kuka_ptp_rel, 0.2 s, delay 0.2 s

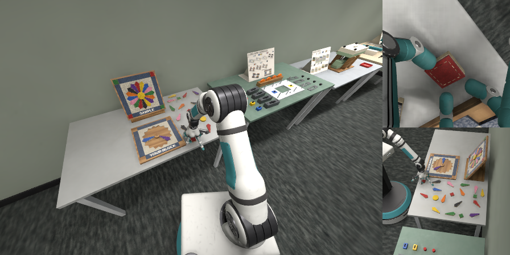R joints -15 41 101 0 37 -93, 584 139 12, 1 0 -100, -30 95 0, 46, tips 0 -31 132, 109 -35 132, 18 25 133, -18 25 133, -109 -35 133. Torso joints 654. Base. Camera 21 183 797, 66 -4 -75, -5 -100 0

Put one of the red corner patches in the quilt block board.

PTP_REL {A1 0.00, A2 0.18, A3 -0.12, A4 0.00, A5 -0.06, A6 0.00}
GRIP(31.9)
SET_thumb({thumb_x 0.0, thumb_y 1.2, thumb_z 0.0})
SET_middle({middle_x -2.3, middle_y -3.2, middle_z 0.1})
SET_ring({ring_x 2.3, ring_y -3.0, ring_z 0.1})
